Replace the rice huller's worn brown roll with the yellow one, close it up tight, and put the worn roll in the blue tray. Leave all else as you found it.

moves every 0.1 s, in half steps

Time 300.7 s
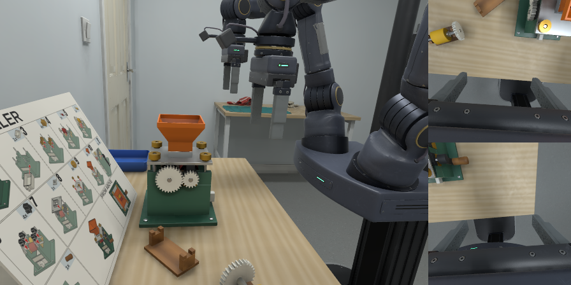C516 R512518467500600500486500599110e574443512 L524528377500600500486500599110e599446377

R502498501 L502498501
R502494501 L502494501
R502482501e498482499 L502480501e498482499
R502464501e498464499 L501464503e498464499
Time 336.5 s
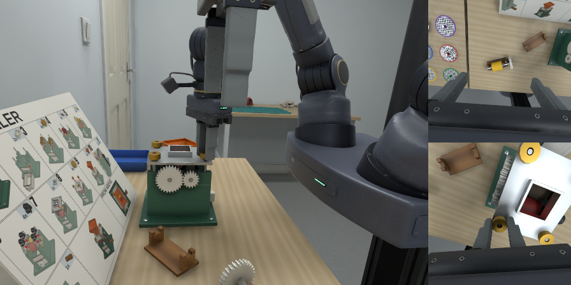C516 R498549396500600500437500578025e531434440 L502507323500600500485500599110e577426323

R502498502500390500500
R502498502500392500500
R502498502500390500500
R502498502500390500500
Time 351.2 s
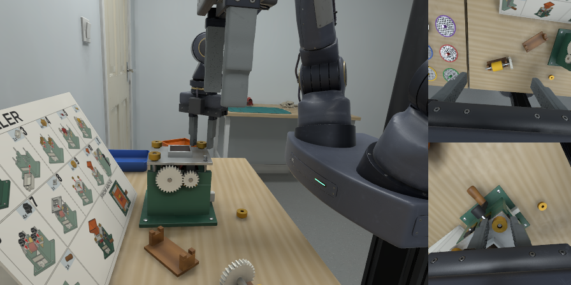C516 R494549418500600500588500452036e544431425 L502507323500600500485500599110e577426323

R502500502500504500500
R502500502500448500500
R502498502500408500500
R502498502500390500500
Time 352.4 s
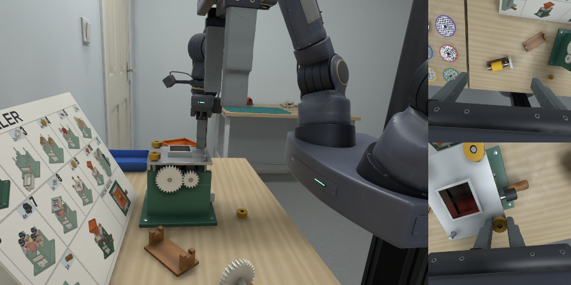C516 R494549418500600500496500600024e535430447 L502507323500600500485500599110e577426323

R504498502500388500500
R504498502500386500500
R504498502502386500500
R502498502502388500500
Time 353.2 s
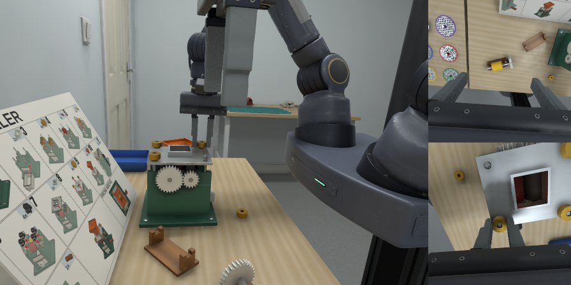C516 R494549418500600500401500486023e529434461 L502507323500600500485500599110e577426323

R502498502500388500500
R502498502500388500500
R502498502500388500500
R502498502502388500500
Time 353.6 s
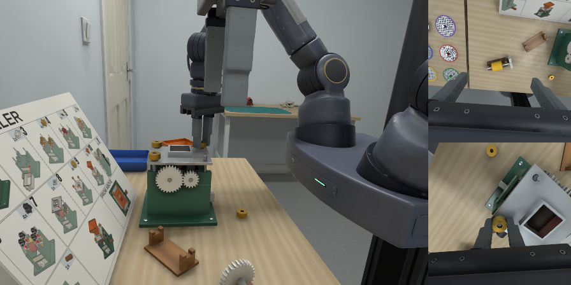C516 R494549418500600500445500417023e526437467 L502507323500600500485500599110e577426323

R502498502500388500500
R502498502500390500500
R502498502500394500500
R502498502500432500500
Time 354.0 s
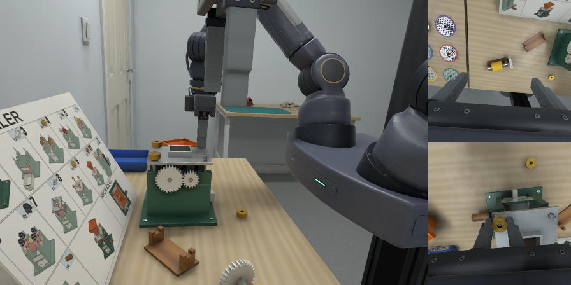C516 R494549418501600500512500401023e523441472 L502507323500600500485500599110e577426323

R502498502500476502500
hold
R502498502500500500500
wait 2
R502498502500508500513
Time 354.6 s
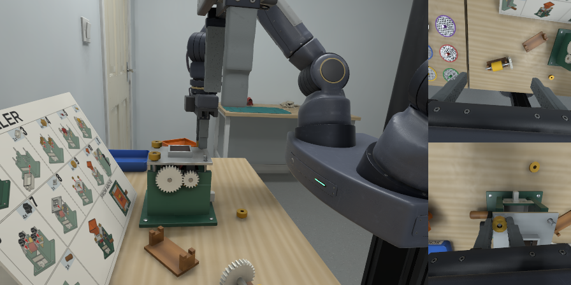C516 R494549418500600500523500403023e522442473 L502507323500600500485500599110e577426323

R502498502500522500500
R502498502500558500500
R502500500500594500500
R502500498500610500500
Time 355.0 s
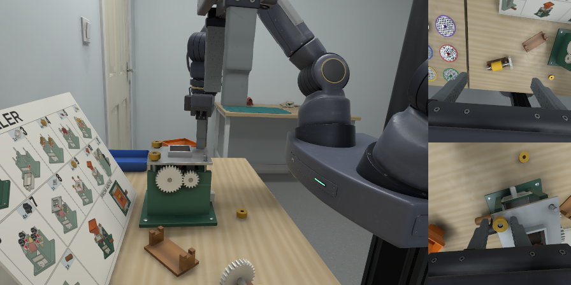C516 R494549418500600500483500401036e524440470 L502507323500600500485500599110e577426323

R502498500500612500500
R502498502500612500500
R502498500500614500500
R502498500500612500500
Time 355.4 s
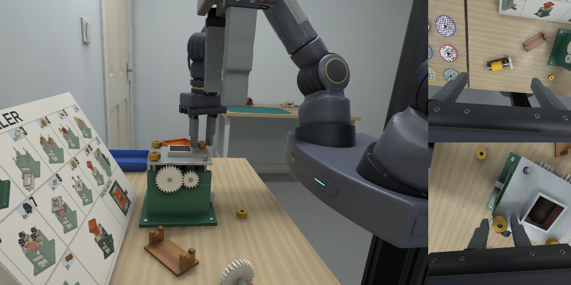C516 R494549418500600500416500446036e527436464 L502507323500600500485500599110e577426323

R502498500500612500500
R502500502500612500500
R502500502500612500500
R502498500500612500500
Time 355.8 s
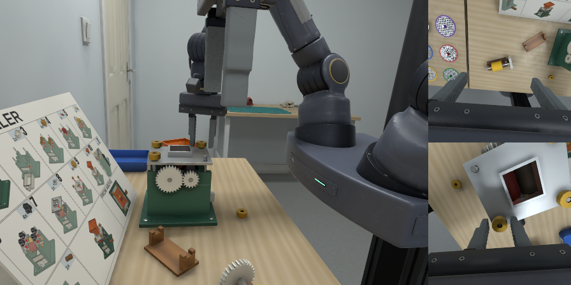C516 R494549418500600500404500526036e530433458 L502507323500600500485500599110e577426323

R502498500500614500500
R502498500500612500500
R502500502500610500500
R502500502500614500500
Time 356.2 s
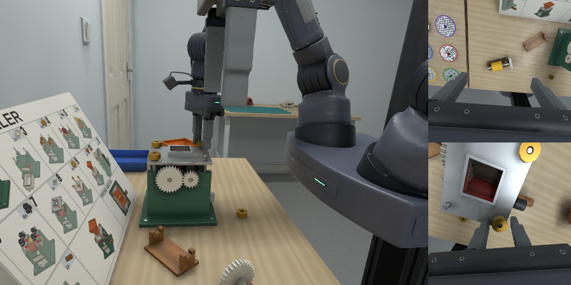C516 R494549418500600500455500589036e533431452 L502507323500600500485500599110e577426323

R502498502500612500500
R502498500500612500500
R502500500500612502500
R502500502500612502500e520496455
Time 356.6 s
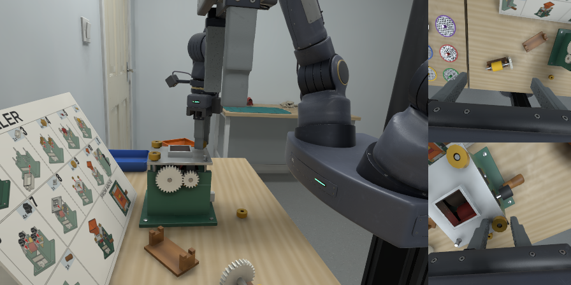C516 R494549418500600500536500593036e536430444 L502507323500600500485500599110e577426323

R502498502500612500500
R502498500498612500500
R500498502500610500500
R502500502500614500500
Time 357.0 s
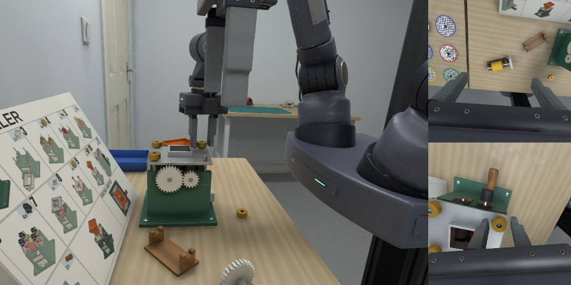C516 R494549418500600500594500535036e541429435 L502507323500600500485500599110e577426323

R502500500500612502500
R502500502500614500500
R502498502500604500476
R502498502500558500500
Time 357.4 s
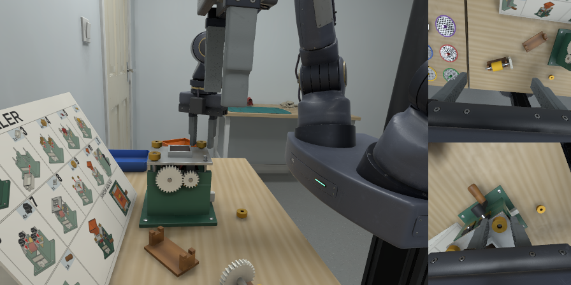C516 R494549418500600500593500464036e545431425 L502507323500600500485500599110e577426323

R502500502500502500500
R502500502500448500500
R500498502500408500500
R502498502500390500500
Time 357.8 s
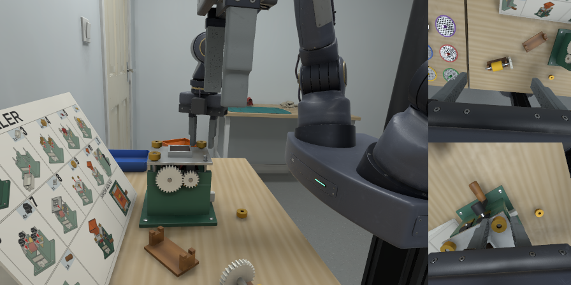C516 R494549418500600500599500483036e543430428 L502507323500600500485500599110e577426323

R502498502500386500500
R502498500500388500500
R504498500500386500500
R504498500500386500500
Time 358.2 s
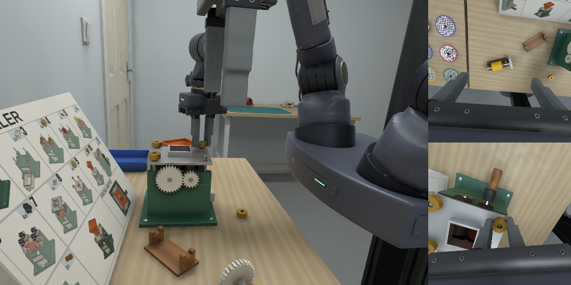C516 R494549418500600500578500562023e540429438 L502507323500600500485500599110e577426323

R504498500500388498500
R504498500500386498500
R504498500500386498500
R504498502500390498500
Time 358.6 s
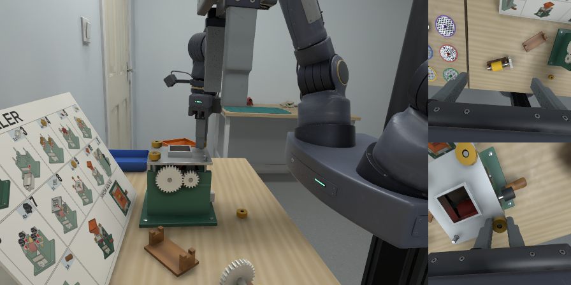C516 R494549418500600500506500600023e536430446 L502507323500600500485500599110e577426323

R504498502500388500500
R504498502500386500500
R504498502502386500500
R504498502502386500500
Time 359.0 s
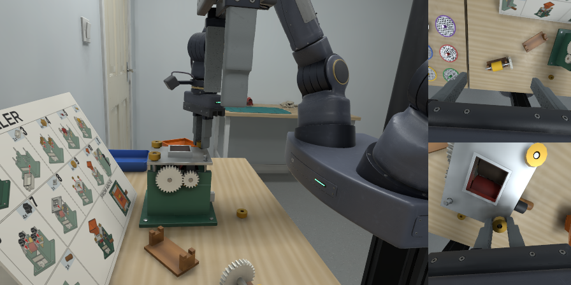C516 R494549418500600500431500572023e532432454 L502507323500600500485500599110e577426323

R504498502502386500500
R504498502502388500500
R504498504502386500500
R502498504502386500500
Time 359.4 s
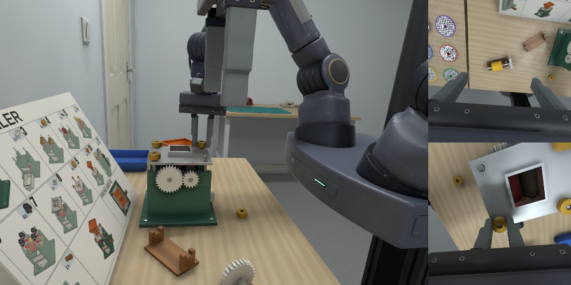C516 R494549418500600500400500496023e529434461 L502507323500600500485500599110e577426323

R502498504500388500500
R502498504500388500500
R502498502502386500500
R502498502500390502500
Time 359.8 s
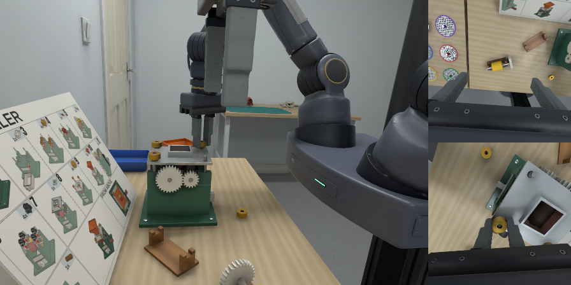C516 R495549418500600500435500424023e526437466 L502507323500600500485500599110e577426323

R500498502500386500500
R500498502500386500500
R500498502500396502500
R500498502500432502500
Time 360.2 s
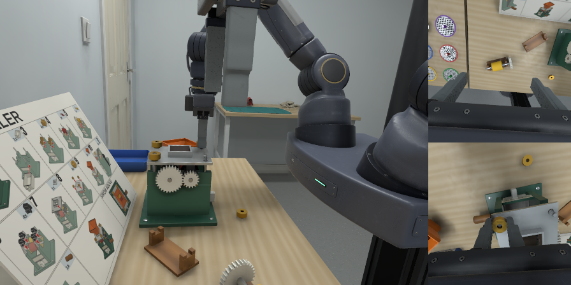C516 R495549418500600500512500401023e523441472 L502507323500600500485500599110e577426323

hold
hold
hold
R500498500500508500513
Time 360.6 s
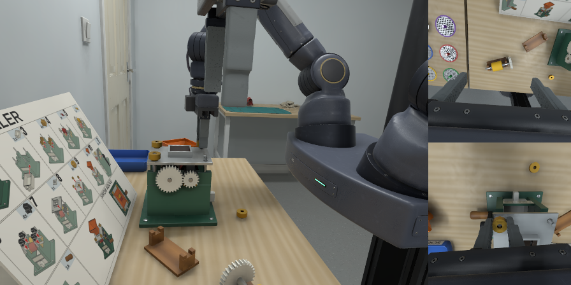C516 R495549418500600500522500403023e523441473 L502507323500600500485500599110e577426323

R500498500500522500500
R500498500500558502500
R500498502500592502500
R502498502500612500500
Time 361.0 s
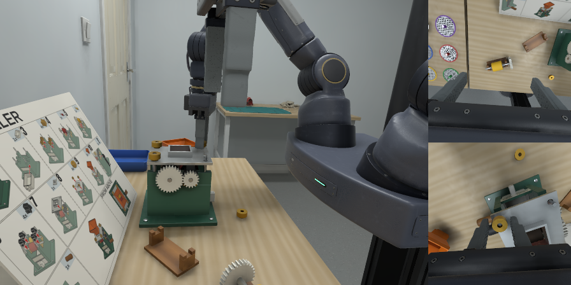C516 R494549418500600500474500403036e524440470 L502507323500600500485500599110e577426323

R504500500500616500500
R502498500500614500500
R502498500500612500500
R502498500500614500500
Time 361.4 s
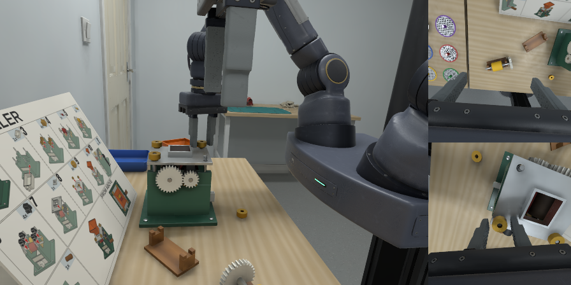C516 R494549418500600500410500456036e527436464 L502507323500600500485500599110e577426323

R502500502500612500500
R502500502500612500500
R502498500500614500500
R502498500500612500500
